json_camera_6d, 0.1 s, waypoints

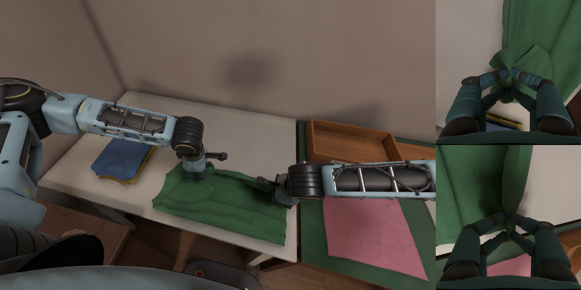R 206 154 577, 10 34 93, 26 -92 31, 0, tips 19 -10 129, 19 6 127, -19 9 128, -19 -7 128. L -64 78 592, 1 45 90, -8 89 -44, 0, tips 18 9 128, 19 -7 127, -19 -9 128, -19 7 128. Base. Head 14 52. Camera 593, 0 -62 -78
{"right": {"position": [0.206, 0.154, 0.577], "rotation": [-0.961, -0.210, 0.178, 0.257, -0.916, 0.309], "gripper": 0.000, "thumb": [0.019, -0.010, 0.129], "index": [0.019, 0.006, 0.127], "middle": [-0.019, 0.009, 0.128], "ring": [-0.019, -0.007, 0.128]}, "left": {"position": [-0.064, 0.078, 0.592], "rotation": [0.997, 0.065, -0.048, -0.079, 0.893, -0.443], "gripper": 0.000, "thumb": [0.018, 0.009, 0.128], "index": [0.019, -0.007, 0.127], "middle": [-0.019, -0.009, 0.128], "ring": [-0.019, 0.007, 0.128]}, "base": [0.000, 0.000, 0.000], "head": [0.249, 0.899]}

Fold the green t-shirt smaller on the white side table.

{"right": {"position": [0.202, 0.166, 0.571], "rotation": [-0.961, -0.214, 0.174, 0.253, -0.935, 0.247], "gripper": 0.000, "thumb": [0.019, 0.011, 0.117], "index": [0.019, -0.021, 0.109], "middle": [-0.019, -0.021, 0.108], "ring": [-0.019, 0.022, 0.108]}, "left": {"position": [-0.072, 0.111, 0.586], "rotation": [0.994, -0.086, 0.071, 0.108, 0.890, -0.443], "gripper": 0.000, "thumb": [0.019, -0.011, 0.117], "index": [0.019, 0.021, 0.109], "middle": [-0.019, 0.021, 0.108], "ring": [-0.019, -0.022, 0.108]}, "base": [0.000, 0.000, 0.000], "head": [0.252, 0.898]}
